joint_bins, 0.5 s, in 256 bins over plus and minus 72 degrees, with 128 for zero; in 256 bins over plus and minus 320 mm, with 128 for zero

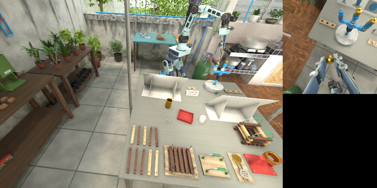R joints 21 8 23 93 -3 61 3, 553 -6 419, 33 1 -94, -1 -100 -1, 24. Torso joints 363. Base. Camera 1084 -1524 864, -59 46 -67, 59 81 4

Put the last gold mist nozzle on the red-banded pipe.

128 128 128 128 128 128 128 36 128 180 147 109
